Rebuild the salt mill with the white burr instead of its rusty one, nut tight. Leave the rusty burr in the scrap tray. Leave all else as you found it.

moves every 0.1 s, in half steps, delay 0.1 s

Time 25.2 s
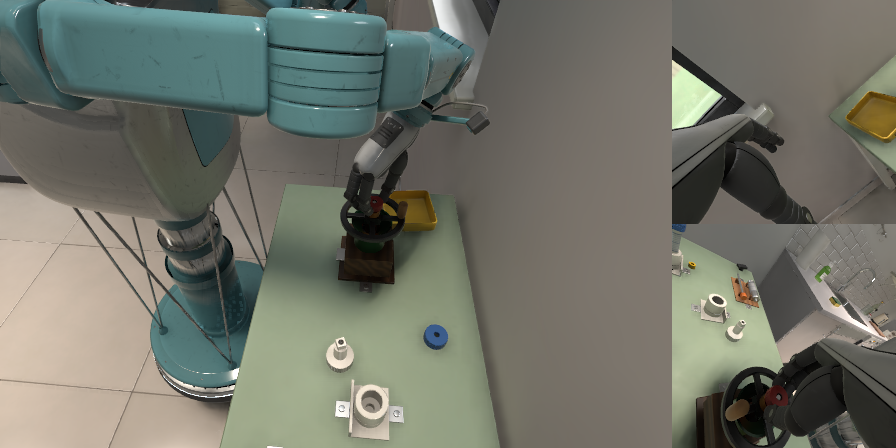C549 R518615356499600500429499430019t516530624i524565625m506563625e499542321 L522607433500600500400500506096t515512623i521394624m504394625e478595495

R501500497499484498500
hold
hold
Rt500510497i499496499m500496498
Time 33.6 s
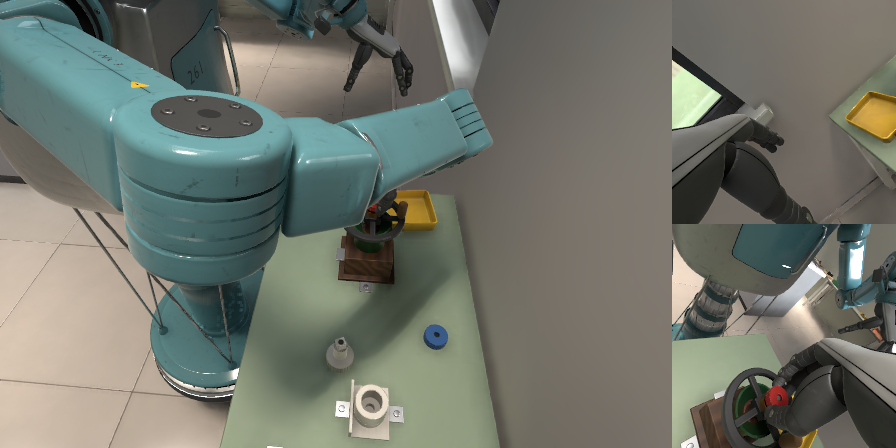C549 R518614356500600501441500581019t515530624i524565625m506563625e486546292 L522607433500600500400500506096t515512623i521394624m504394625e478595495

R498500501498390501500e555506586
R498500501498392501500
R500500500499390498500e539488582
R500500500499390498500
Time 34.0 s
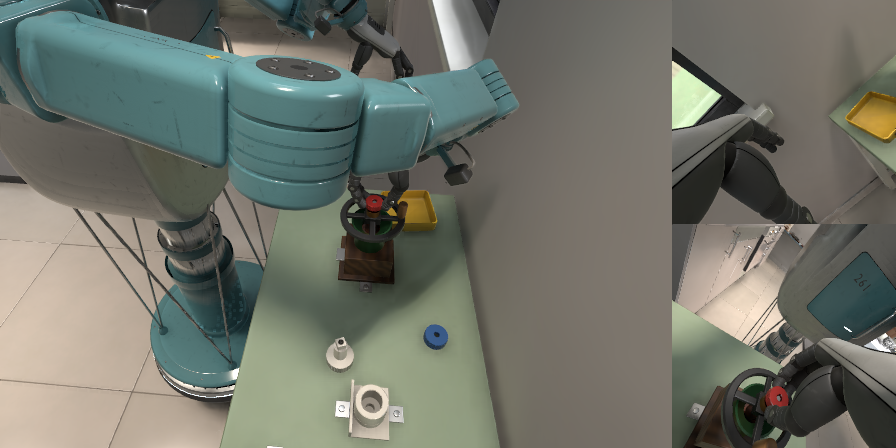C549 R518614356500600501401500514019t515530624i524565625m506563625e496547309 L522607433500600500400500506096t515512623i521394624m504394625e478595495

R500500500497392499500e523486565
R500500500498396501500
R499500498500400500500e508480535
R499500498500420500500
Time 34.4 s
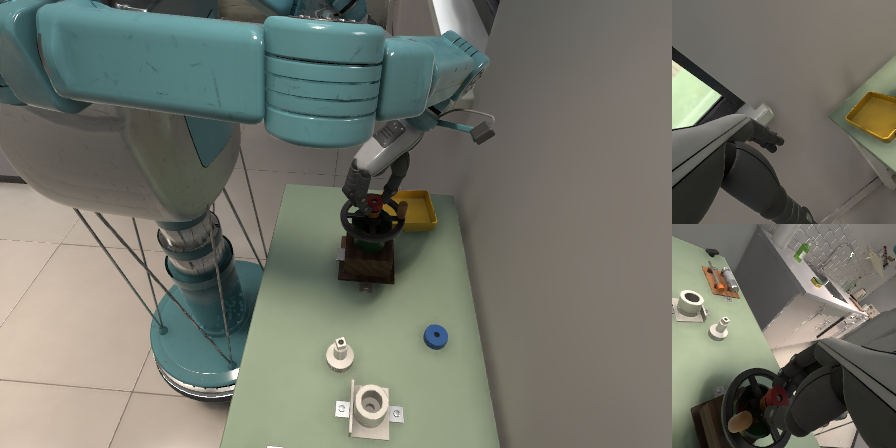C549 R518614356499600500419500441019t515530624i524565625m506563625e499544320 L522607433500600500400500506096t515512623i521394624m504394625e478595495

R499500498499444498500
R499500498500470500500
hold
hold
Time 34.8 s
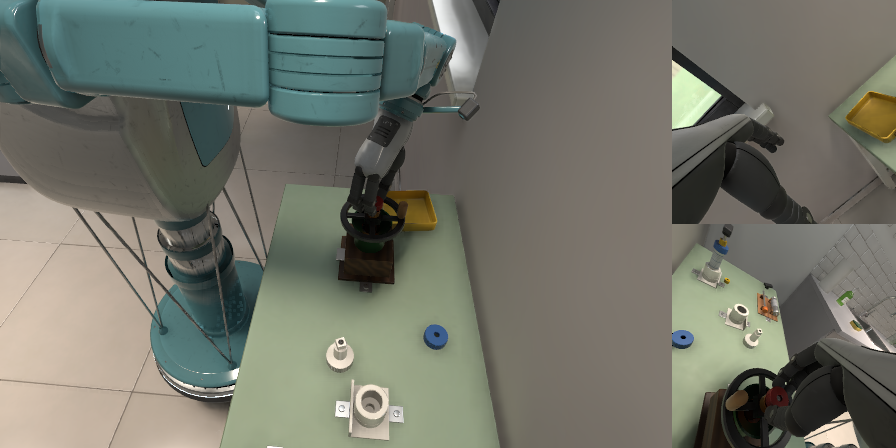C549 R518614356499600500438500422019t515530624i524565625m506563625e499542321 L522607433500600500400500506096t515512623i521394624m504394625e478595495

Rt500516495i499492498m500494498
Rt500507498i499497499m500497499
Rt500499500i500501500m500501500
hold
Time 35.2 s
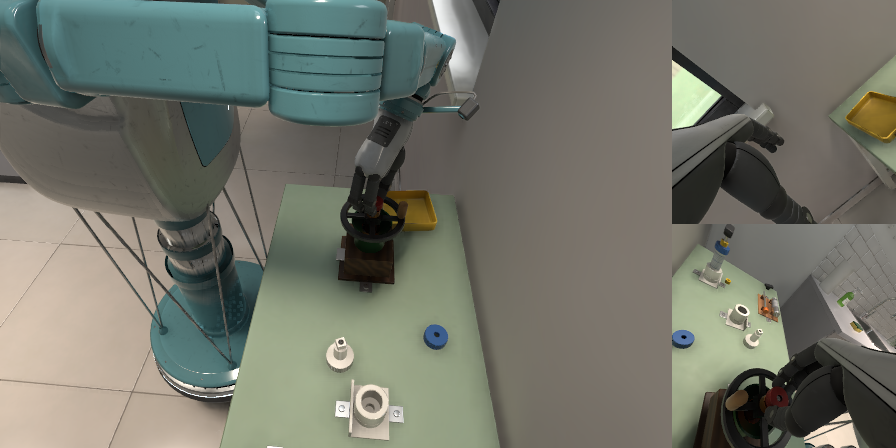C549 R518614356499600500438500422021t515529624i524565625m506563625e499542321 L522607433500600500400500506096t515512623i521394624m504394625e478595495

R500500500t500499500i500502500m500502500
Rt500499500i500503500m500503500
Rt500498500i500503500m500503500
Ri500501500
Rt500499500i500499500
R500492500t500497500i500501500m500504500
R500480500500504500500i500503500
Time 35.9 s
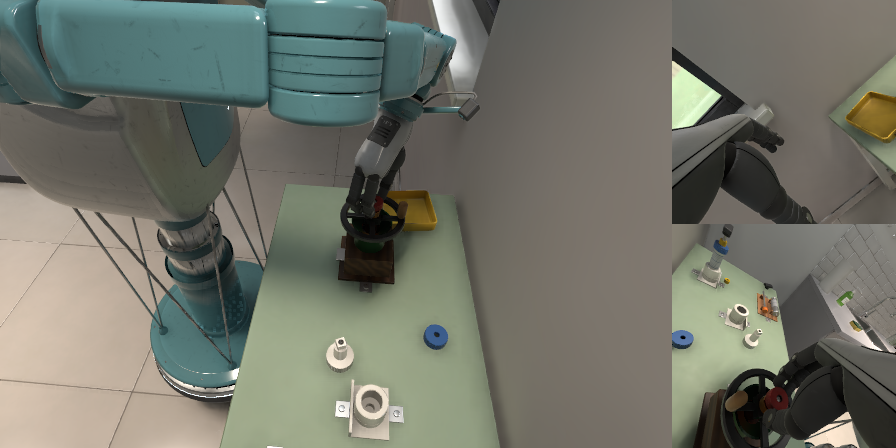C549 R518614356499600500437500422027t514526624i524568625m506567625e499542321 L522607433500600500400500506096t515512623i521394624m504394625e478595495

R500476500500528500500t501497500
R500482500500560500500e498498488
R502490499500586500500e495504480
R502494499500602500500e489506465
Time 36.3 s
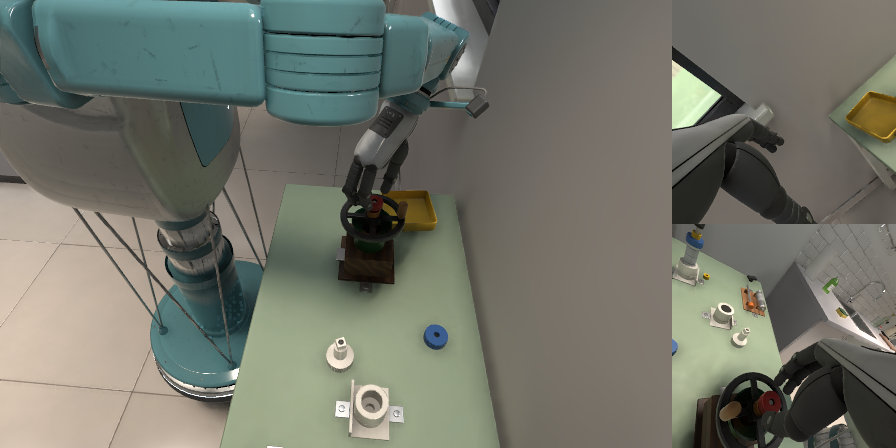C549 R518610356500600500417500444033t515523624i524571625m506571625e499541318 L522607433500600500400500506096t515512623i521394624m504394625e478595495

R500498500500608500500
R499502498500608500500
R500502500500606500500e474506432
R500500500501606502500
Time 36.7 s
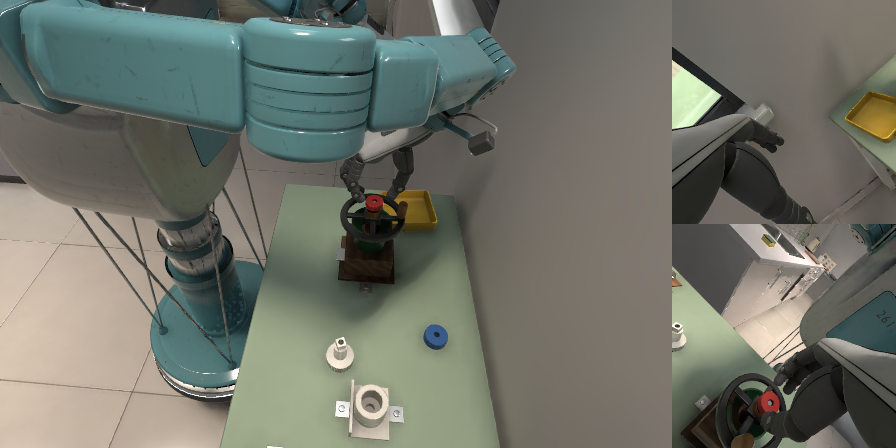C549 R518610356500600500402500518033t515522624i524571625m506571625e494543306 L522607433500600500400500506096t515512623i521394624m504394625e478595495

R500498500501608502500e455494420
R499500498500608500500
R499500498500608500500e439484420
R499500498500608500500
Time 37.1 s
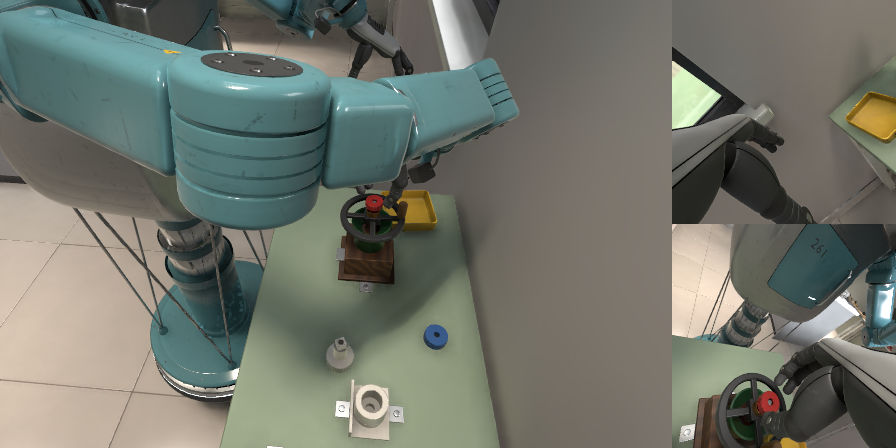C549 R518610356500600500453500588033t515522624i524571625m506571625e484542290 L522607433500600500400500506096t515512623i521394624m504394625e478595495

R498500501500604500500e443474443
R498500501502598499500e453458462
R500498500502584499500
R501498502502564499500
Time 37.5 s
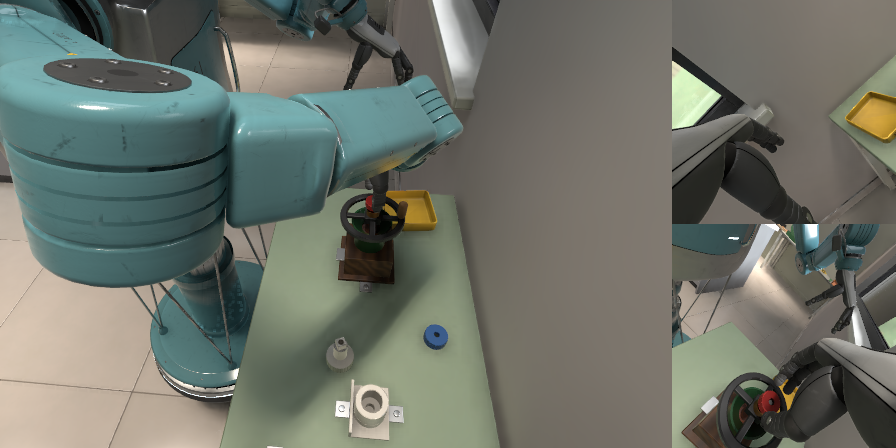C549 R518610355500600500515500599033t515522624i524571625m506571625e474533281 L522607433500600500400500506096t515512623i521394624m504394625e478596495

R501498502500548500500
R498500501500542500500
R498500501501542502500e502454520
R497500502501544502500e496488500
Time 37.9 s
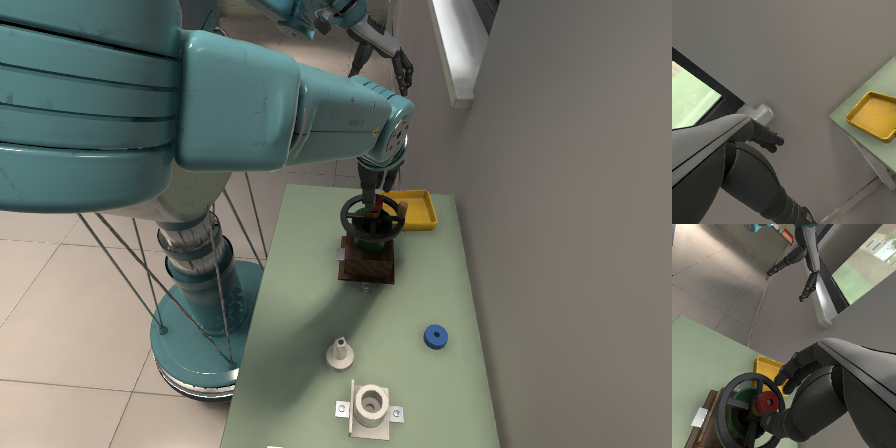C549 R518610356501600500549500587033t515522624i524571625m506571625e473523284 L522607433500600500400500506096t515512623i521394624m504394625e478595495

R498502501501552502500e491542475
R502502499500560500500e490574466
R505498497499566498500e498576476 Le502504499
R503498498499580498500
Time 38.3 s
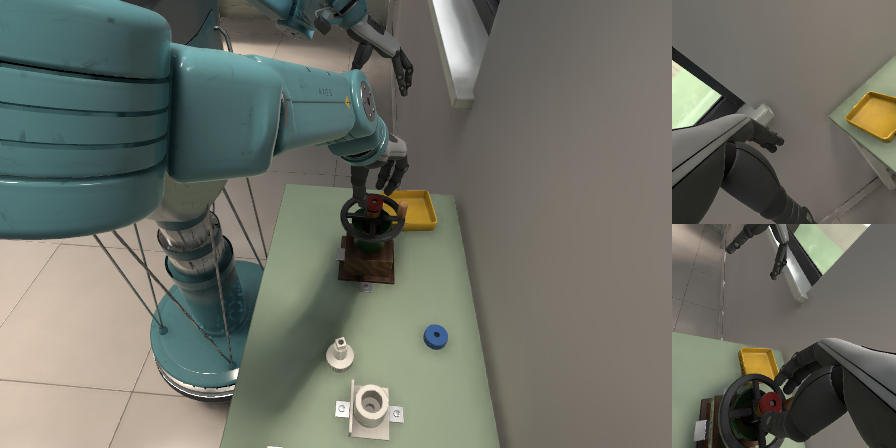C549 R517610356499600500578501562033t515522624i524571625m506571625e472535279 L522607433500600500400500506096t515512623i521394624m504394625e478596495

R503496501500598500500
R501500502502606499500
R501502502499608498500e574510575
R500502500498610501500e575502593
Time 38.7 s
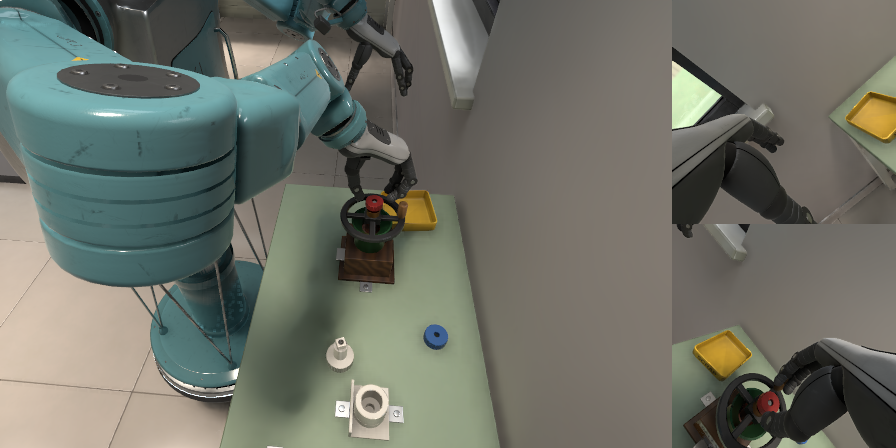C549 R518609356500600501600500497033t515522624i524571625m506571625e483540289 L522607433500600500400500506096t515512623i521394624m504394625e478596495

R500500500498610501500e566502594
R500502500498608501500e554504593
R498504501498608501500e544484590
R498508501498596501500e530468579
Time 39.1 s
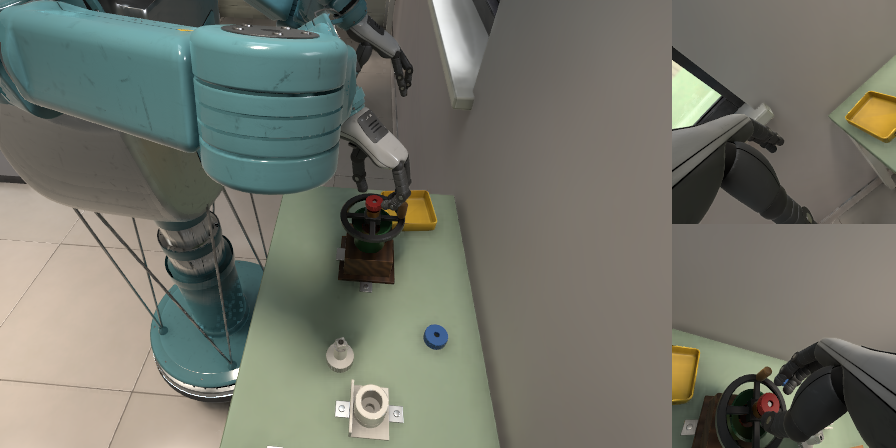C549 R518610356500600501568501426033t515522624i524571625m506571625e495539308 L522607433500600500400500506096t515512623i521394624m504394625e478595495

R500514500498578501500t500502500m501499500e520476564
R500520500498548501500t500507500i500495500m501494500
R500522500t500511500i500490500m500489500
R500516500500502500500
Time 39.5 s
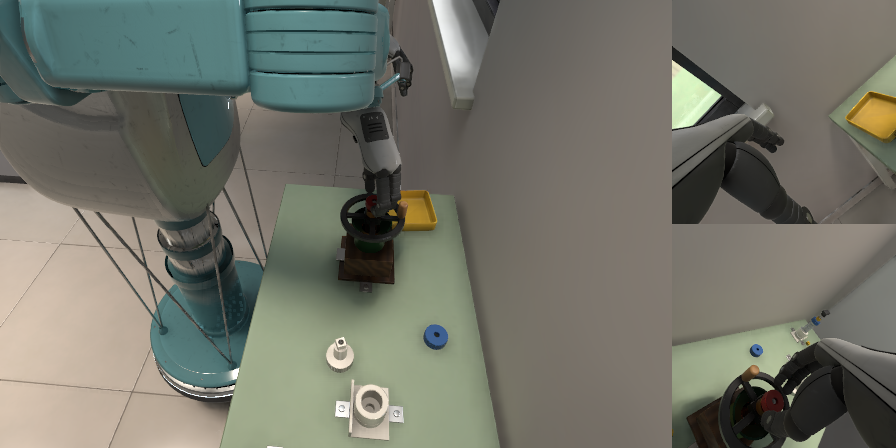C549 R518613356500600500526500403027t515526624i524569625m507568625e498538316 L522607433500600500400500506096t515512623i521394624m504394625e478595495

Rt500498500i500497500m500499500
R500502500t500505499i500501500m500498499
Rt501513496i499497499m500495497
Rt502520494i499493498m500491497
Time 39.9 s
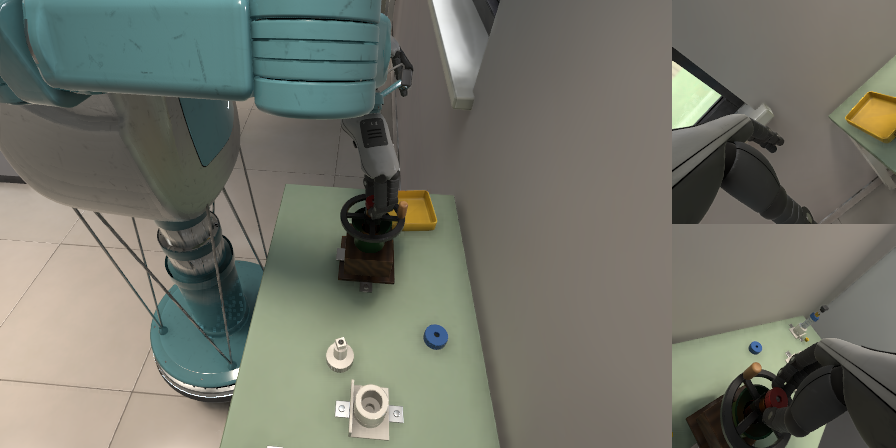C549 R518614356500600500526500403020t515529624i524564625m506564625e498538316 L522607433500600500400500506096t515512623i521394624m504394625e478595495

Rt502519494m500491497
Rt502519494i499492498m500490497
Rt501519494m499490496
R502500499500496500500
R502500499500482500500
R502500499500460500500
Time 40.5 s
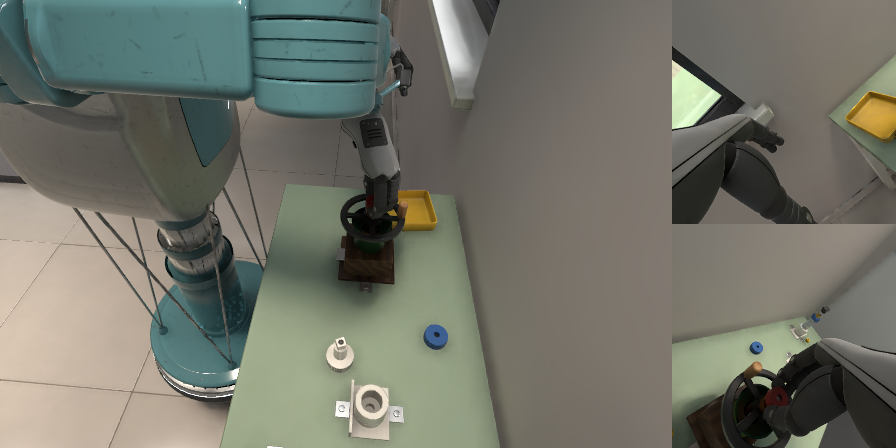C549 R518614356500600500531500405019t516530624i524563625m506564625e498538316 L522607433500600500400500506096t515512623i521394624m504394625e478595495

R502500499500432500500
R502500499502410499500e477470451
R502500499502398499500
R502500499500394500500e460474428
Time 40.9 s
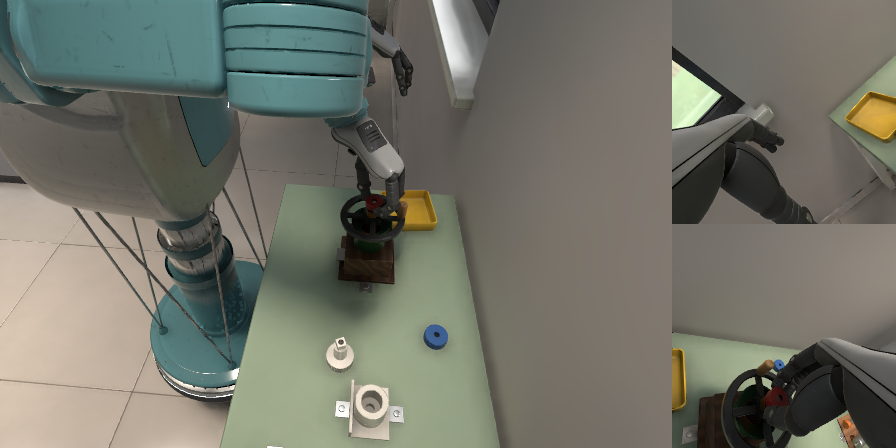C549 R518614356500600500579500439019t516529624i524563625m506563625e493533307 L522607433500600500400500506096t515512623i521394624m504394625e477595495

R500502500500392500500e448492410
R500500500500392500500e433522393
R500500500500392500500
R500502500502396499500e430524420
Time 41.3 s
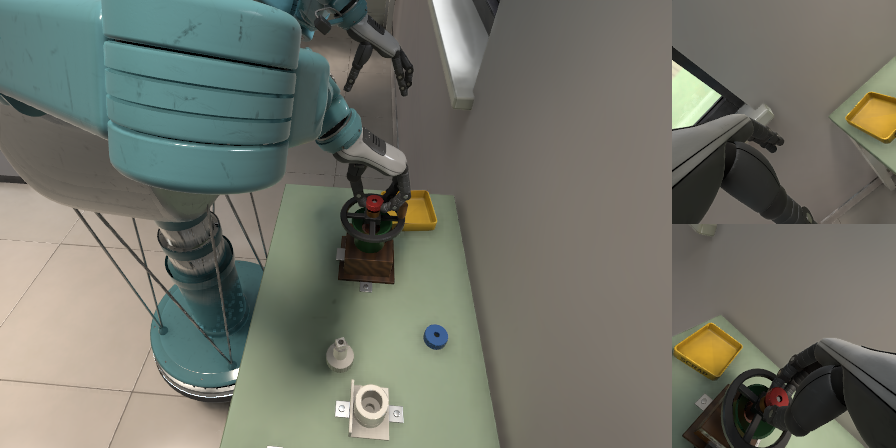C549 R518614356500600500599500513019t516530624i524563625m506563625e481534287 L522607433500600500400500506096t515512623i521394624m504394625e478595495

R500502500500398500500
R499502498501404502500
R500500500503428501500
R500500500502452499500e505448522
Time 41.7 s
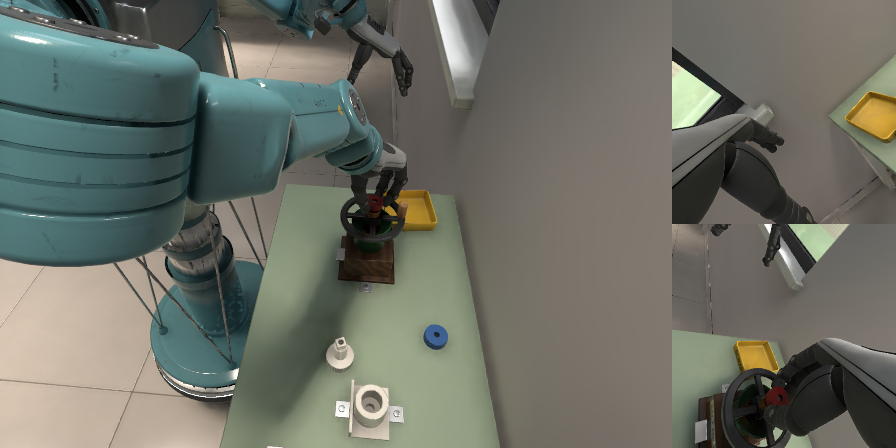C549 R518614356500600500570500571018t516530624i524563625m506564625e473530281 L522607433500600500400500506096t515512623i521394624m504394625e478595495

R500502500500464500500
R500500500500466500500e515452535
R502500499500468500500e510492513
R503502501500468500500
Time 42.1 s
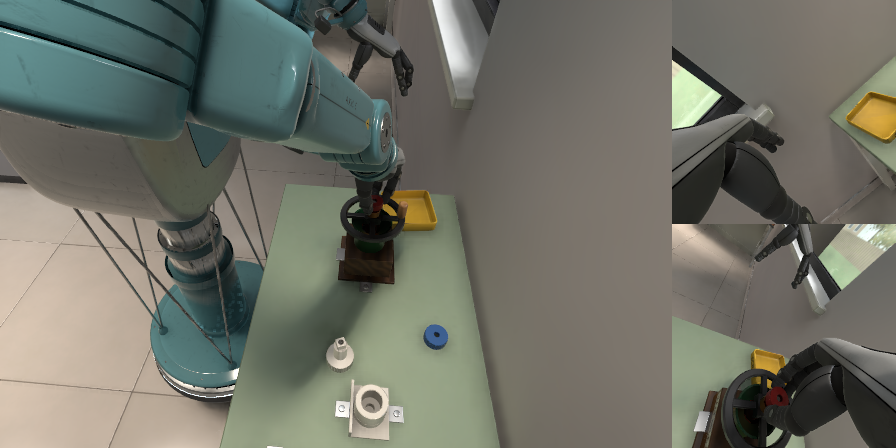C549 R518614356500600501550500587019t516530624i524563625m506563625e476522287 L522607433500600500400500506096t515512623i521394624m504394625e478595495

R501502502500458500500
R501500502500440500500e494602464 Le502500499
R500500500500428500500
R500500500500416500500
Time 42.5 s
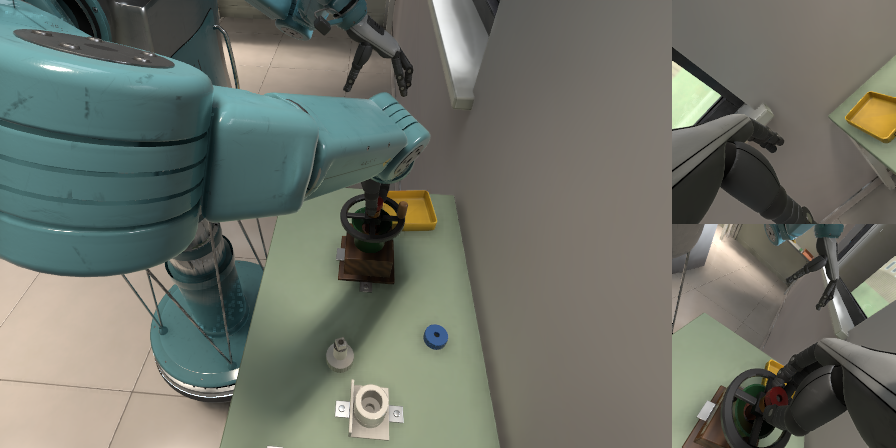C549 R518614356500600500513500599018t516530624i524563625m506563625e475539281 L522607433500600500400500506096t515512623i521394624m504394625e478595495

R500500500500402500500t499519494i498492497m501492497
R500500500500394500500
R500500500500390500500e561520572
R500500500500390500500
